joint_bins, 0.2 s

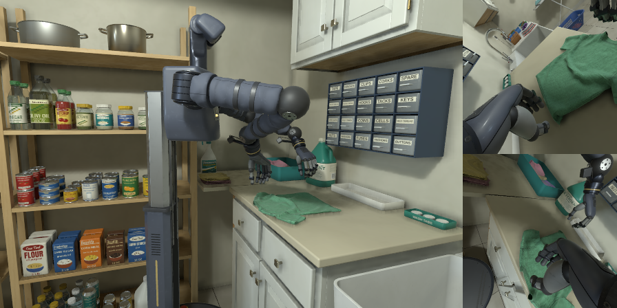R joints 83 16 -120 131 30 -60 79, 288 42 1019, -6 -6 -100, 55 83 -8, 28, tips 15 25 124, 21 68 125, 4 68 125, -13 69 121, -28 71 109. L joints 65 59 -86 95 97 -41 -42, 527 236 1014, 6 3 -100, -40 92 0, 29, tips 15 -25 124, 21 -69 125, 4 -69 125, -12 -69 122, -28 -72 109. Torso joints 877. Base. Camera 288 -1078 1286, -9 99 -13, 100 10 1

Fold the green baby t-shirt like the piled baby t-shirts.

132 124 128 121 128 146 111 75 128 128 128 128 128 128 128 128 128 128 128 128 128 128 128 128 128 128 128 128 128 128 76 128 128 128 128 128 128 128 128 128 128 128 128 128 128 128 128 128 128 128
